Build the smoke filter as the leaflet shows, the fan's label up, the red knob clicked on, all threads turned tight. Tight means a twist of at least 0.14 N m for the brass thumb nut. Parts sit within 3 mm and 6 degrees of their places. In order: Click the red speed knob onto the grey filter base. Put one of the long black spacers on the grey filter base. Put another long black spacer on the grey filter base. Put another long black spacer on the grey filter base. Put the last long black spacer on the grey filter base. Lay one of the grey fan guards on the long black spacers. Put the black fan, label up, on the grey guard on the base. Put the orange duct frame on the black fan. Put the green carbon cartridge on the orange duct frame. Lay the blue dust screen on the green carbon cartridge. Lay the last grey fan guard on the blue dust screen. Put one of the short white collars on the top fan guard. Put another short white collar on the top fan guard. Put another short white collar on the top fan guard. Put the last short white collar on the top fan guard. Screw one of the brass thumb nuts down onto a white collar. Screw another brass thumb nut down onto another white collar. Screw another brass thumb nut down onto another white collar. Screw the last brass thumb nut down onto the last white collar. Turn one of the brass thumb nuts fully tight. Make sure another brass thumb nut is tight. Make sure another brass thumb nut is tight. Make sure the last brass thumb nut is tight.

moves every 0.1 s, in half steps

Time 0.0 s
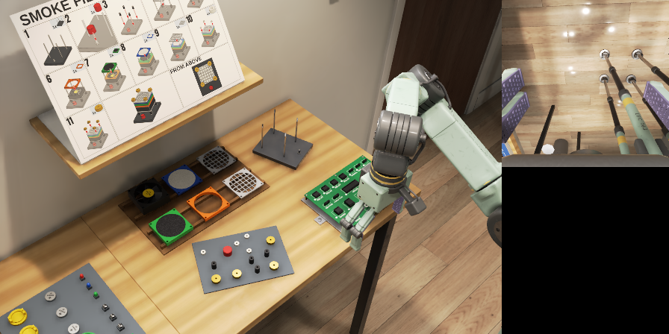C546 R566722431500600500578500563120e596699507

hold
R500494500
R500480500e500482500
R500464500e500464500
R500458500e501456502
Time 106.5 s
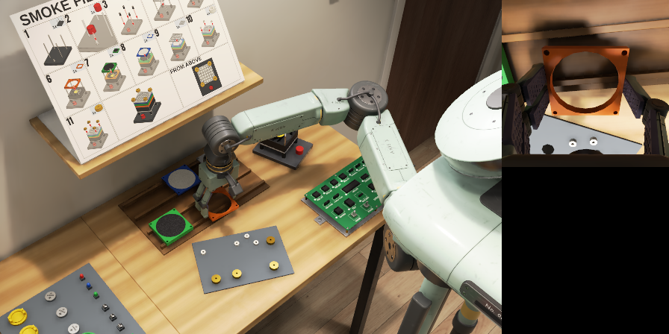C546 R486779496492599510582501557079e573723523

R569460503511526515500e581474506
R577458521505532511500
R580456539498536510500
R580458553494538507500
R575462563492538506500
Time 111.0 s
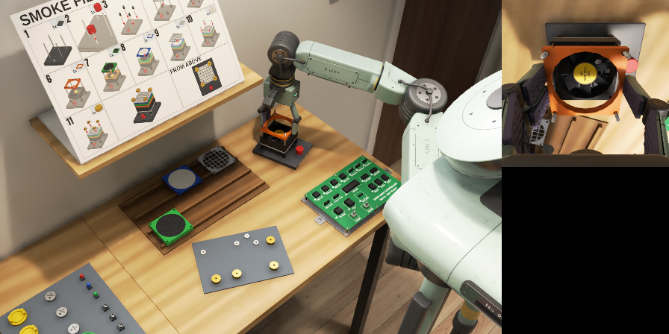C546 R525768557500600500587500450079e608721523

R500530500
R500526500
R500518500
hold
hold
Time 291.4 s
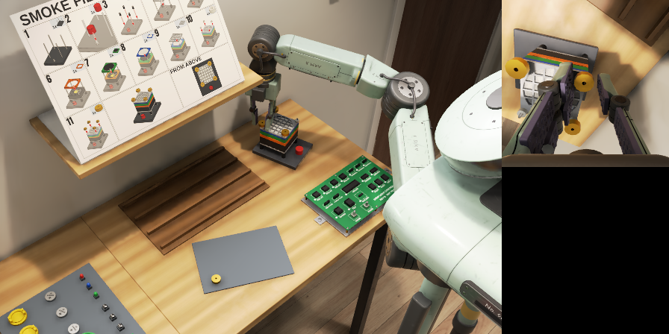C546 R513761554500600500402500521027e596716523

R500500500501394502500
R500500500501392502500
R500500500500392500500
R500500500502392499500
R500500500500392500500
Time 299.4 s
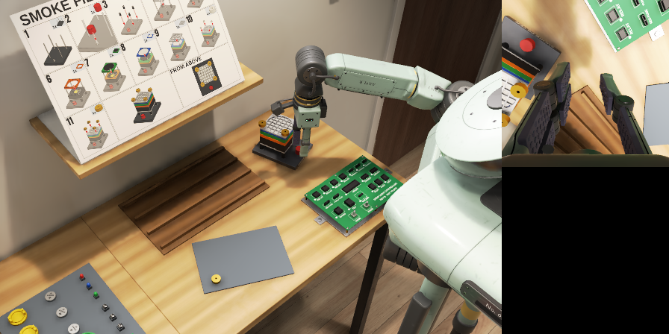C546 R538754520499600501513501401033e626717517

R452516405497474499500
R441516410497474499500
R434518413497474499500
R432520418498474501500
R430522419498474501500
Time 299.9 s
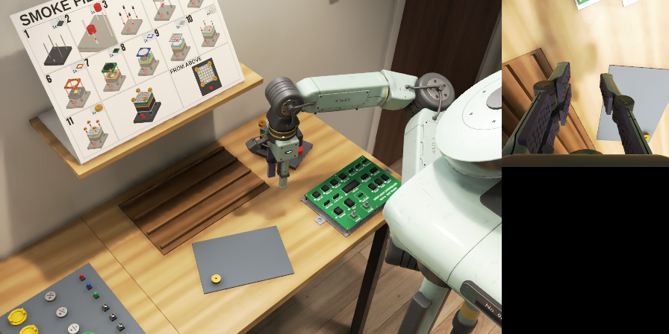C546 R523759499500600500534500406033e609715521

R429520422500474500500
R426522419500474500500e397502508
R428524420499474503500e394520507
R436526417499474503500
R442526412498474501500
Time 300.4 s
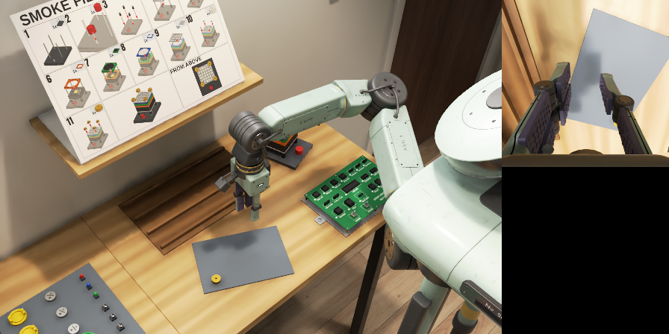C546 R505765478500600500555500417033e582716523

R448526409498474501500
R451526408499474503500
R453530407501476502500
R455534412500476500500
R458534422498478501500
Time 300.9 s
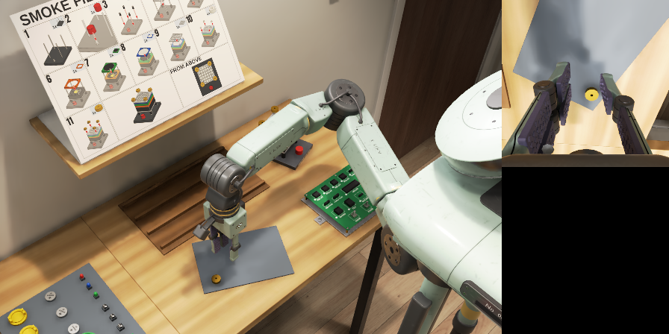C546 R491773452501600500574500433033e557716516

R464530437499480503500
R475522457499484503500
R483516470498490501500
R491508489
hold
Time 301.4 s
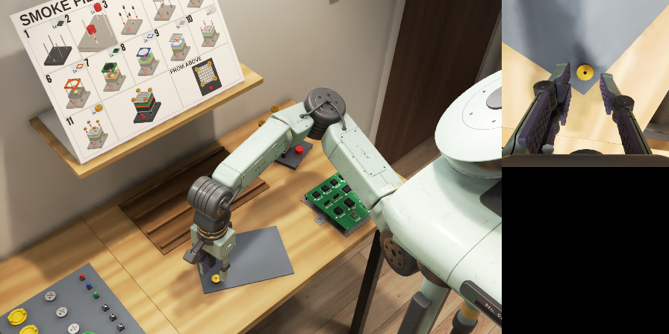C546 R486778443500600500580500441033e546719511

R500498500
hold
hold
R500500500
R500506500
R499516498
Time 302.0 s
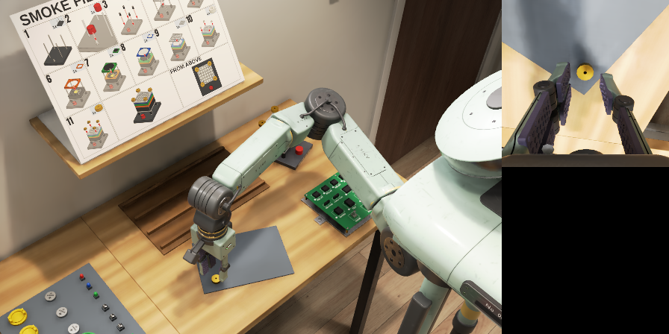C546 R486778443500600500580500440033e546719511

R499526498
R499528498
R500526500
R500518500
R500512500
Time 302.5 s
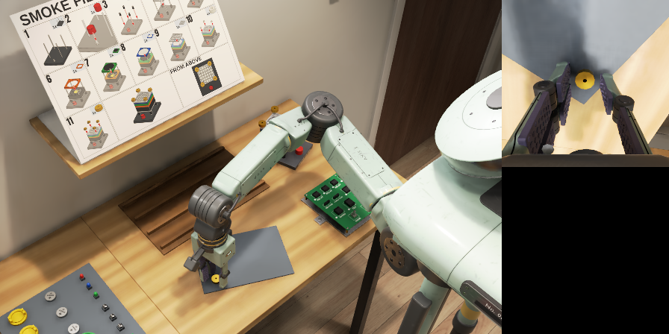C546 R486784443500600500580500440033e545722511

hold
R500502500
R500500500501498502482
hold
R500500500500500500500
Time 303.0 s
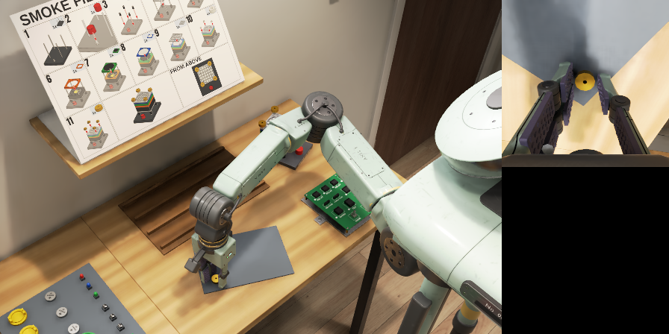C546 R486785443499600500581500441027e545722511

hold
hold
hold
R500496500500500500493
R500482500
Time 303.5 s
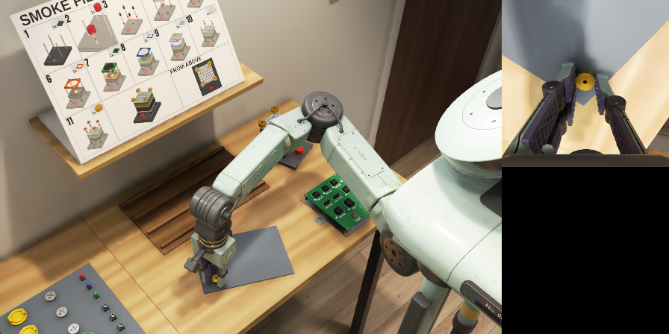C546 R486784443500600500581500441020e545722511

R501462502
R508444508500498500500
R520434515500494500500
R538444532500484500500
R555462546502476499500
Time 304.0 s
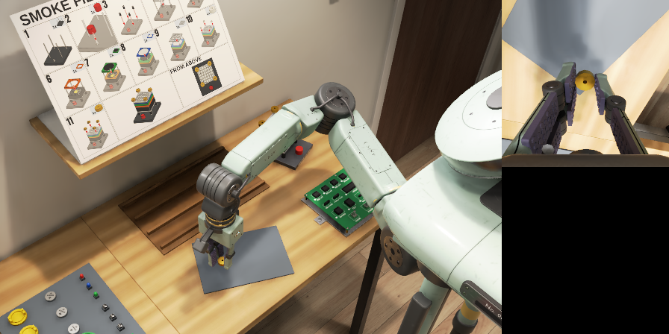C546 R490772446499600500584501445020e551716513

R566474563501468497500e577516541
R569478573499466498500
R569480583499464498500
R567480589501464497500e607506530
R563480590501464497500e611494519
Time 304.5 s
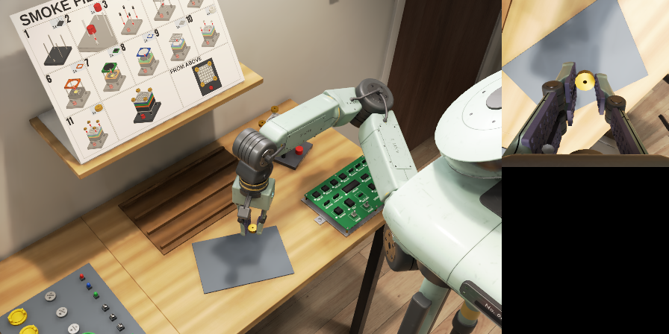C546 R507766465499600499596501472020e575721523

R561480591502466499500e613488510
R558480593502466499500e608494503
R554480594502464499500e605490496
R550480596499464498500e597486488
R549478597500466500500e592478480
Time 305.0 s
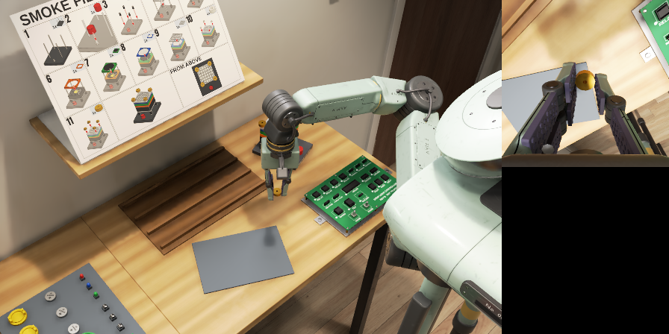C546 R523760492500600499600500507020e604719524

R544480596502466499500e577488482
R545480598502464499500e569486479
R542480597502464499500e554496483
R541480600502464499500e547494482
R535484600502466499500e535492485
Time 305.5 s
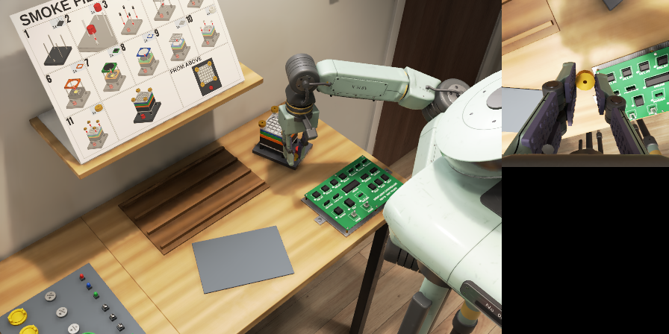C546 R534754517500600499593501538020e621717519

R530486605502464499500e521502493
R522488606502464499500e507496497
R514494607502466499500e497488497
R506498609502468499500e482492503
R499502603503468501500
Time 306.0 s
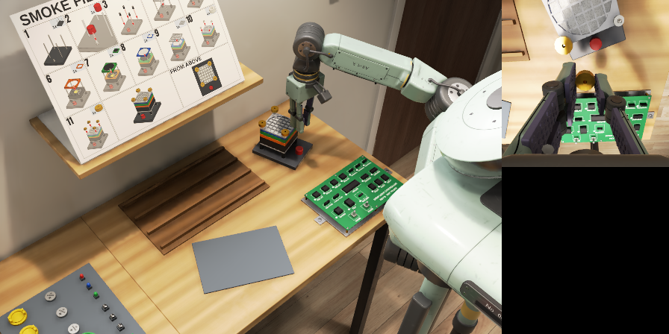C546 R539752543500600499579501561020e622715518

R493504588503470501500
R493504575503474501500
R493504553502480499500
R494504535502488499500
R495502518502494499500
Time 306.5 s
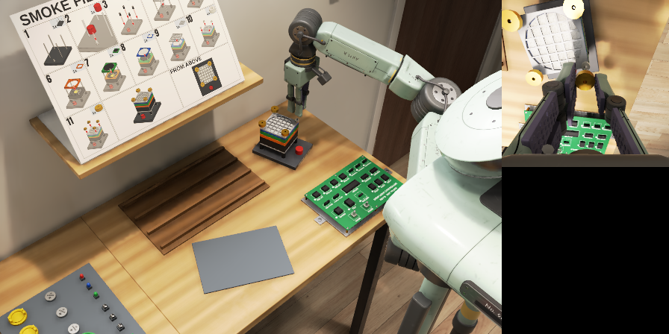C546 R538753560500600499565501576020e615718521

hold
hold
hold
R499510498
R500522496
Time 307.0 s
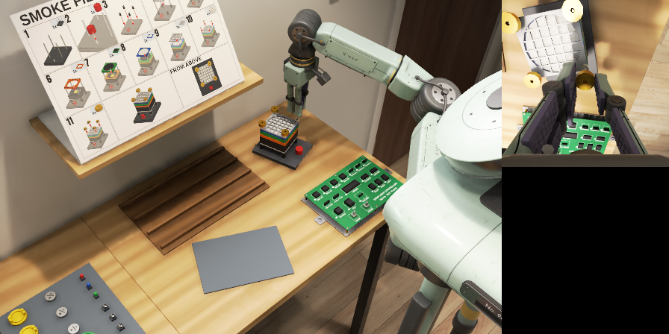C546 R538754560500600500564500577020e614718521

R500526496
R501522497
R500516500
R500512500
R500510500
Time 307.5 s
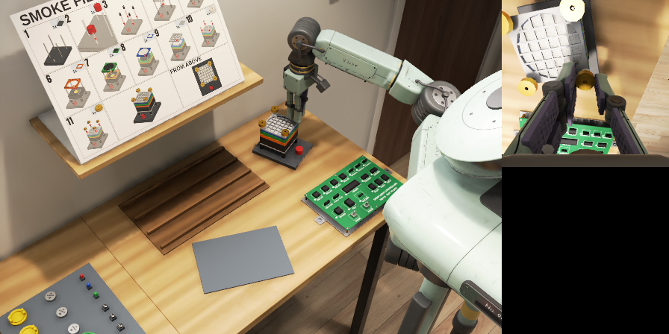C546 R538759560500600500564500577020e616721522

R500510500501504502500
R500506500501528502500
R498504501498556501500
R497500499500584500500
R497502499500604500500
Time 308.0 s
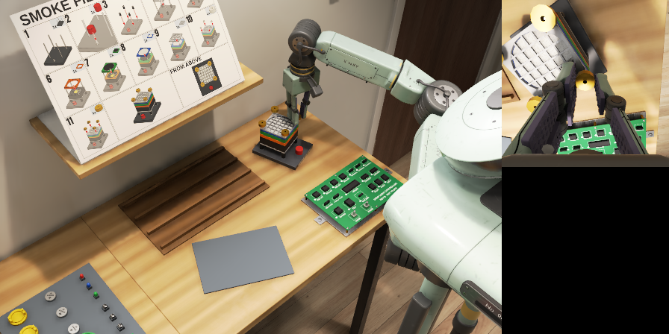C546 R538760560500600500592500540020e617720521

R497502499500614500500
R497502499500616500500
R497502499500616500500
R496502500500616500500
R496502502500618500500
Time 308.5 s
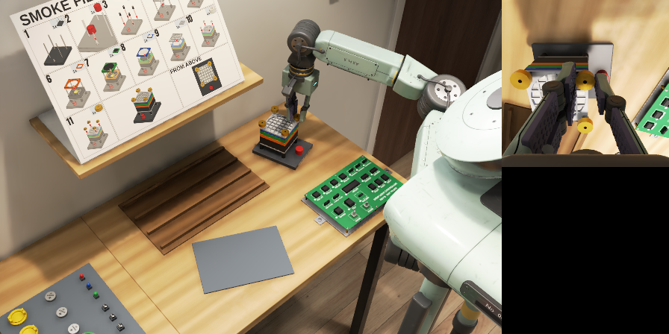C546 R537760560500600500586500450020e617715519

R496502502500614500500e499470487
R498502501501616502500
R498502501501614502500e500498500
R498502501500616500500
R498502501498614501500e497504503
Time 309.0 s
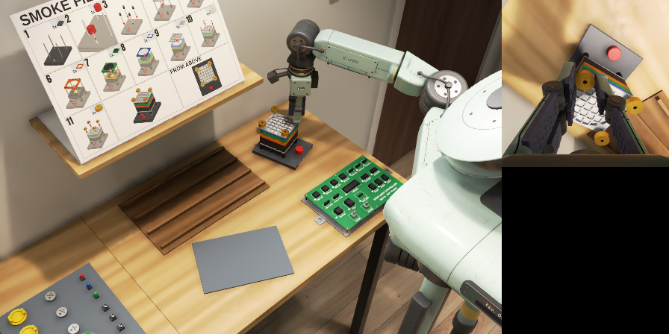C546 R537760560500600501490501401020e616710518

R499502503500616500500e499506503
R499502503500614500500
R500500500500614500500e499496498
R500500500500614500500e500502500
R500500500500614500500
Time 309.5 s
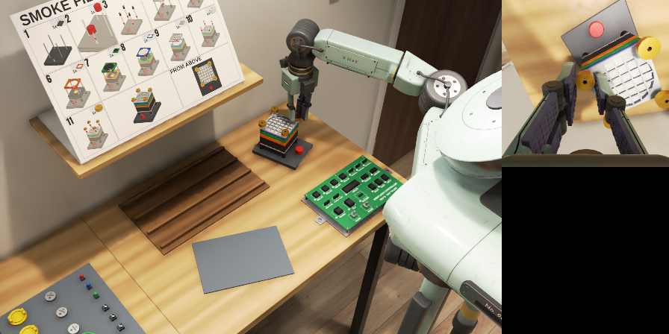C546 R537760561500600500414501450020e616710518

R500502500500614500500e501504502
R500502500500616500500
R500500500500616500500e502500499
R500502500500616500500e503506501
R499502498500616500500
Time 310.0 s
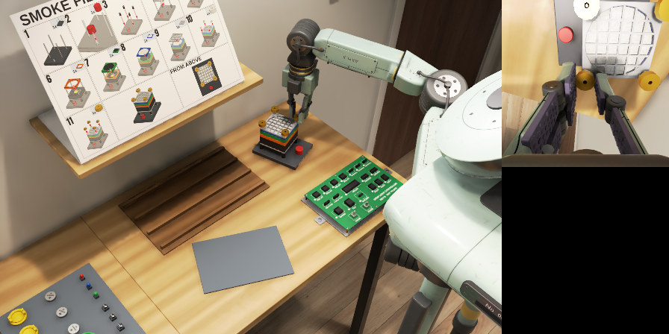C546 R538760561501600500418501557020e616710518

R499502498500616500500e503510503
R499502498501616502500
R499500498499614503500
R499500498498606501500e500482491
R499500498500568500500
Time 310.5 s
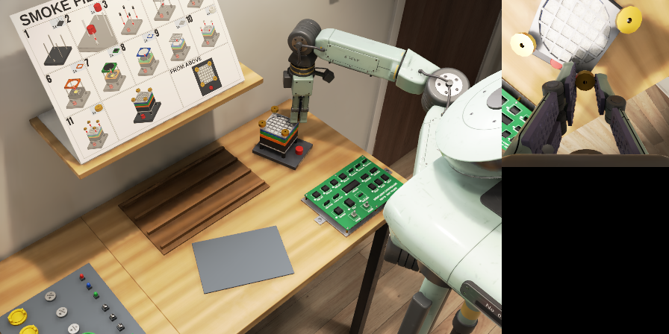C546 R538760560500600500495500600020e616708517

R499500498500528500500
hold
hold
R497500499500452500510
R497500499500406500507
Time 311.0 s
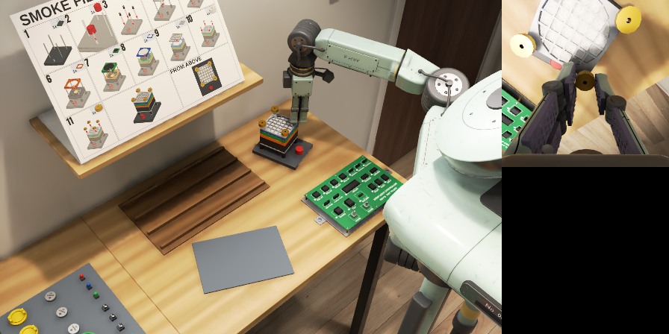C546 R538760560500600500496500600021e616708517

R497500499500386500500
R500502500500384500500
R500500500500386500500
R500500500500384500500
R500500500500384500500
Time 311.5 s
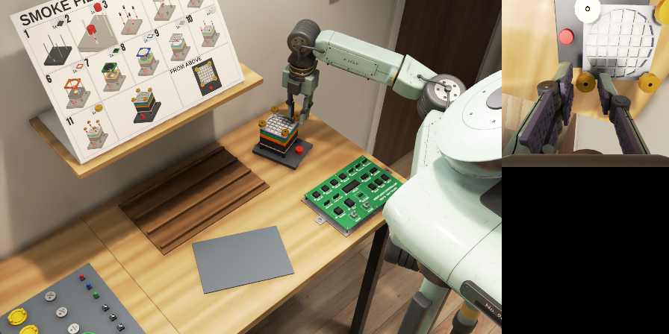C546 R538760560500600500408500539027e617714519

R500502500500384500500
R500500500500386500500
R500500500500386500500
R500500500500386500500
R500502500500386500500e500502500
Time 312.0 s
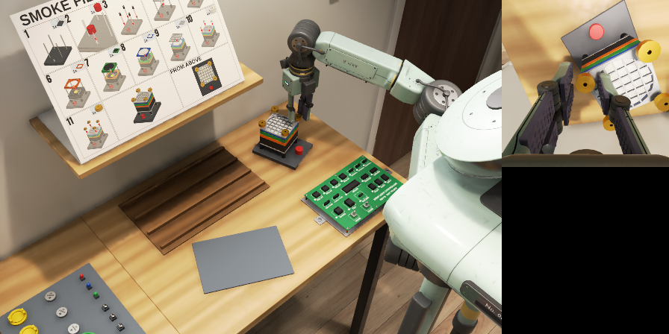C546 R538761560500600500414500449027e616720521

R500500500500386500500
R500498500500388500500
R498500501500386500500e500500500
R500502500500384500500e503490497
R502500499500384500500
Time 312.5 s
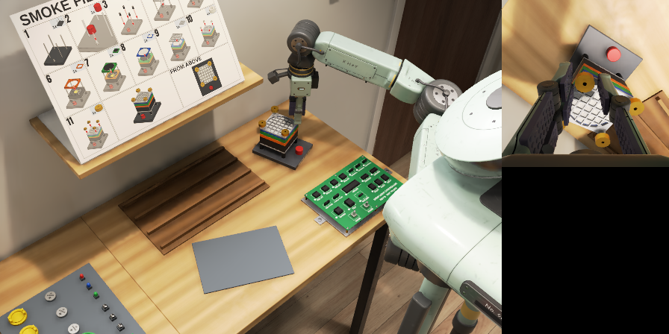C546 R537761560500600500500500400027e616719521

R501498502500386500500
R501500502500386500500e501494497
R500502500500384500500
R502500499500384500500
R498500501500386500500e499508503
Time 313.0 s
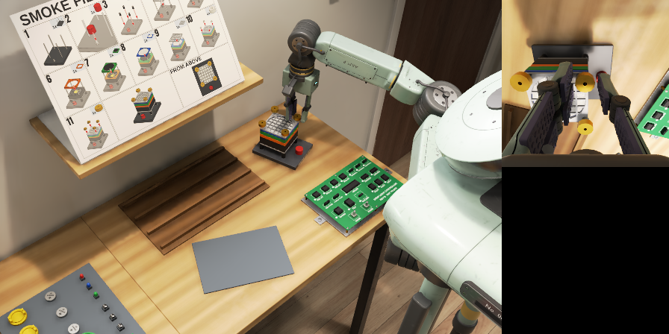C546 R538760560500600500586500449027e616721521

R499500503500386500500e500486496
R500500500500386500500
R500500500500384500500
R498500501500388500500
R500500500500402500500
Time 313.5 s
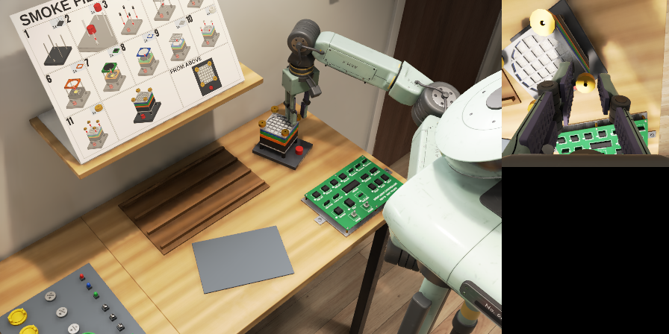C546 R537761561500600500584500555027e616722522

R501500502500428500487
R501500502500484500500
R500500500500540500500
R499500498500580500500
R500500500500598500500
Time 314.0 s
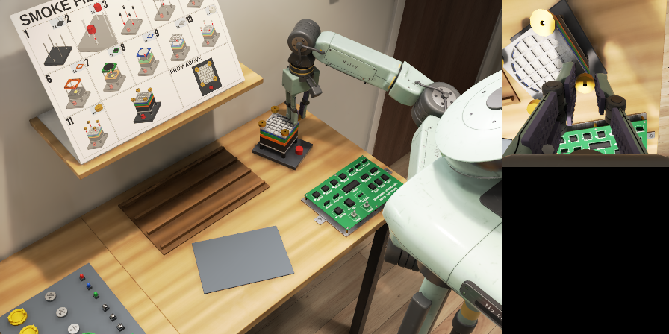C546 R537761561500600500592500539020e616722522

R500500500500608500500
R499500498500608500493
R499500498500608500504
R499500498500608500500
R497500499500606500500
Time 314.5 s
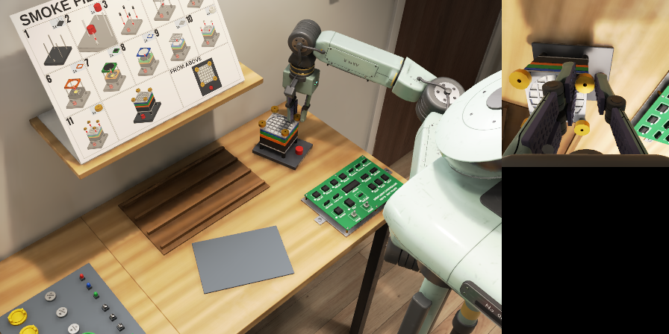C546 R538761561500600500589500455020e617717520

R497500499500608500500e499474492
R497500499500606500500
R497500499500606500500
R496500500500606500500
R496500502501606502500e498490496
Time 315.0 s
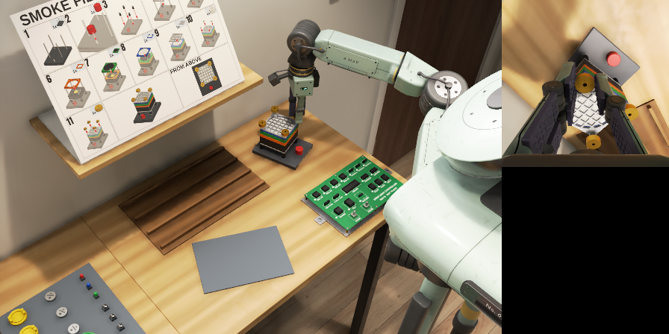C546 R538761560501600500514500401020e616711518

R496500502501608502500e499496498
R496500502501608502500
R496500502501608502500e499504503
R497500503500606500500
R497500503500608500500e499496498
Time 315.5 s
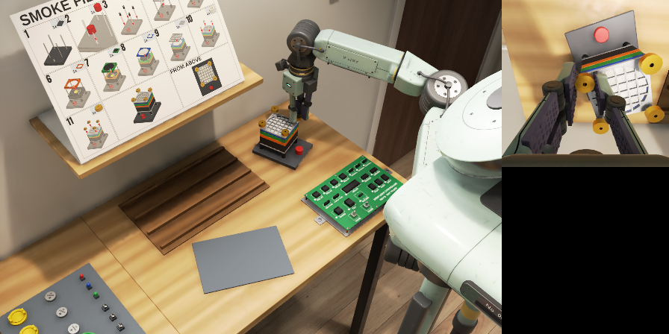C546 R537761560500600499420500440020e616710518

R497500503501608502500e501504502
R499500503503608501500e503506501
R499500503500608500500
R499500503500606500500e499504503
R499500503500608500500
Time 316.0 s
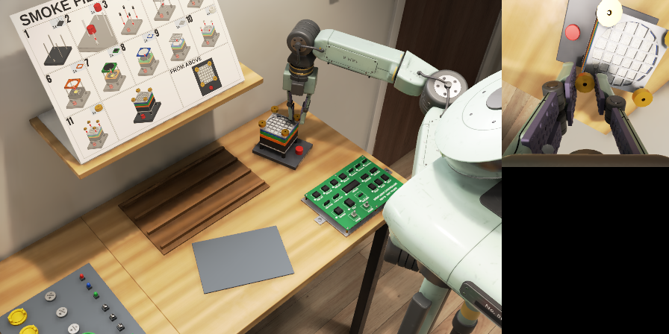C546 R537761560500600499403500523020e616710518

R499500503502610499500e501506502
R499500503502608499500e501506502
R499500503500608500500
R499500503500608500500
R501500502500606500500e501494497
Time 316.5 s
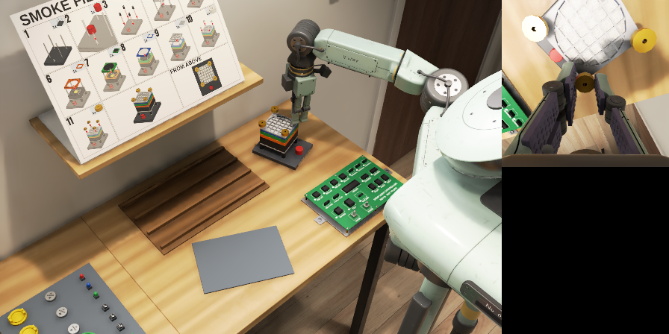C546 R537761560500600500474500596020e616708517

R501500502500600500500e501506502
R501500502500564500500
R499500503500524500500
hold
hold
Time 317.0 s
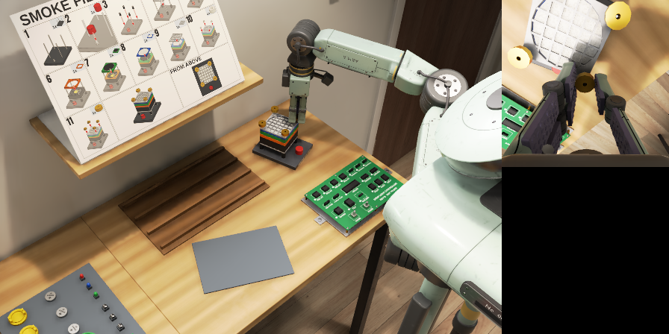C546 R537761561500600500512500599020e616709517

R498500501501456502510
R498500501501414502507
R500500500500392500500
R500500500502392499500
R500500500502392499500
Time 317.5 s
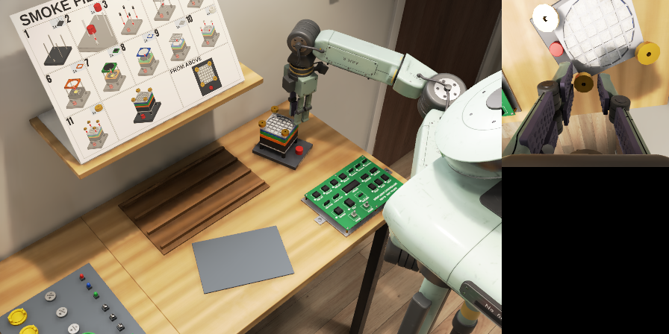C546 R537761561500600500438500579027e616713519

R500500500500394500500
R500500500500392500500e498528512
R500500500500390500500
R499502498500394500500
R499502498500396500500
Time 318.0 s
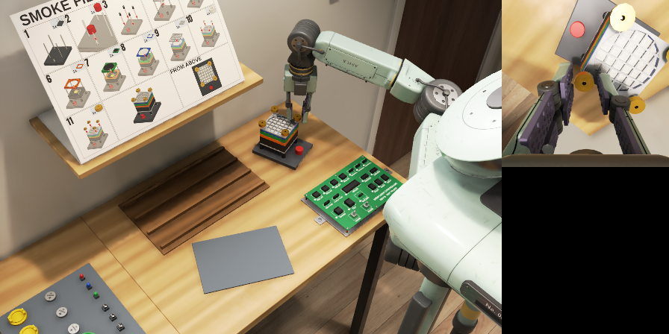C546 R537761560500600500400500493027e616719521

R500500500502392499500e500502500
R500500500502394499500e501492497
R502500499500392500500
R500500500500394500500
R500500500500392500500e500500500
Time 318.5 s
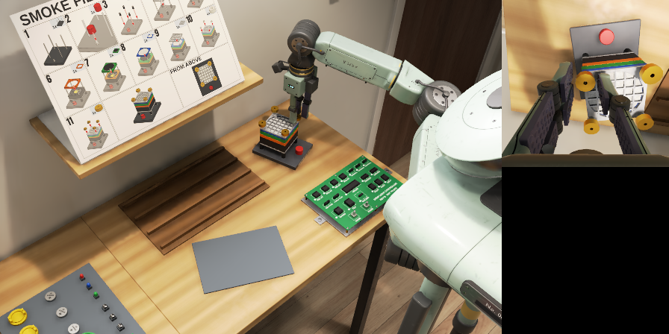C546 R537761561500600500440500420027e616721522

R500500500500392500500e500488496
R502500499500394500500
R500500500500392500500
R500500500500390500500e499492498
R500500500500394500500
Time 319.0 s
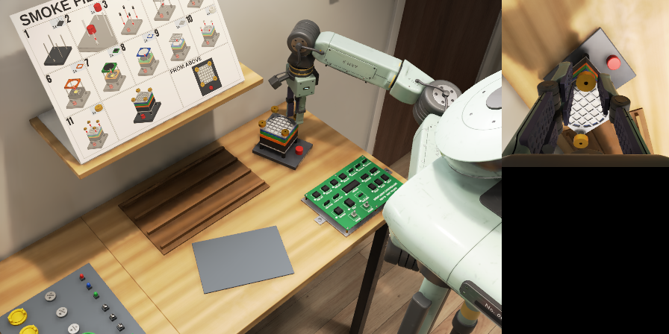C546 R537761560500600500542500409027e616720521

R503498501500392500500
R501500502500392500500
R500502500500394500500e501490497
R500502500500392500500
R502498499502392499500
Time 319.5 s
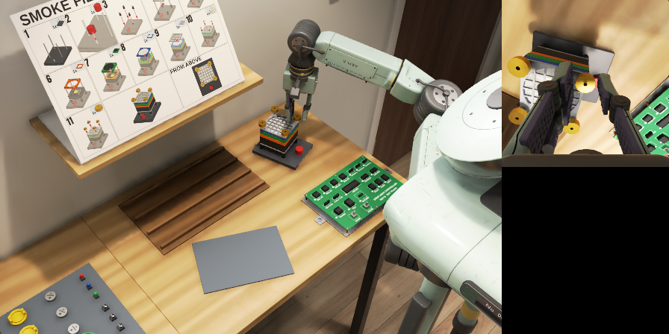C546 R538761561500600500598500483027e616720521

R500500500500392500500
R500500500500392500500e501492497
R498500501500398500500e499480494
R500498500500408500500
R498500501500430500487
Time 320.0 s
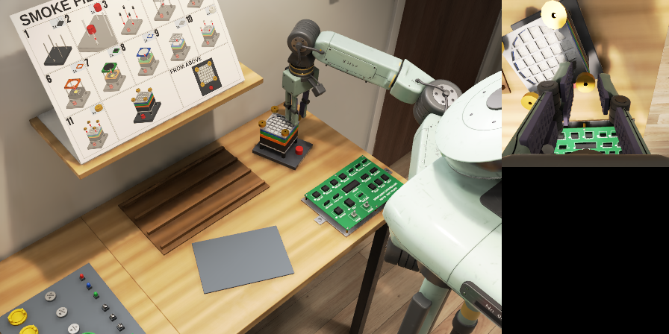C546 R537761560500600500575500566027e616720521

R501500502500484500500
R500500500500540500500
R502500499500580500500
R500500500500598500500
R500500500500608500493
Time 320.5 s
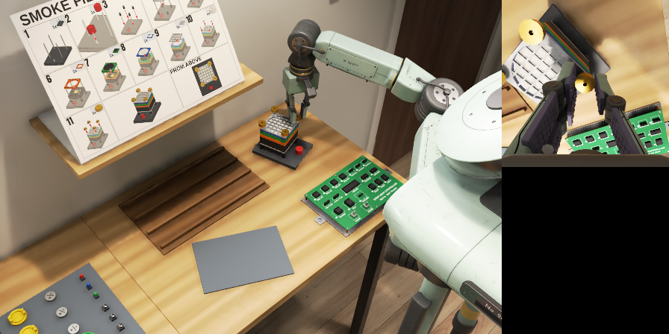C546 R538761561500600500595500530020e616718521

R500500500500606500500
R500500500500608500500
R500500500500608500500
R498500501500608500500
R498500501500608500500
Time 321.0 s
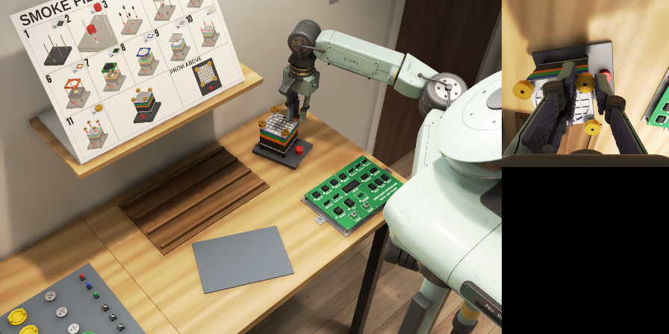C546 R538761560500600500578500438020e617713519

R498500501500606500500
R498500501500608500500e499494498
R498500501500608500500
R498500501500608500500e499504503
R498500501500606500500e500510504
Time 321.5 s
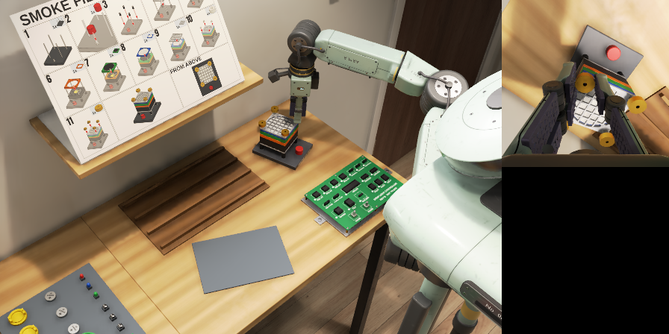C546 R538761560500600500485500401020e616710518

R496500502500608500500
R496500502500610500500e497496499
R498500501502606499500e500502500
R499500503502606499500
R499500503500608500500e501504502
